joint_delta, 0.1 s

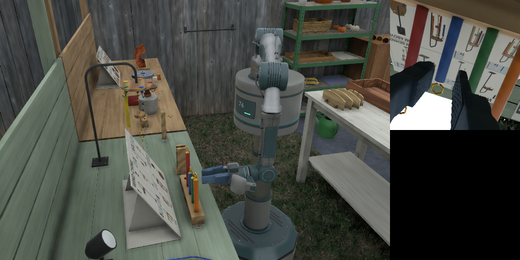R joints -48 91 82 76 -84 -7, 580 252 921, 88 -46 -6, 46 89 -1, 28. Torso joints 426. Base. Camera 1190 1118 1676, -49 -75 -45, -83 56 -2

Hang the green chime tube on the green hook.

R476576303592478381500 B500500500
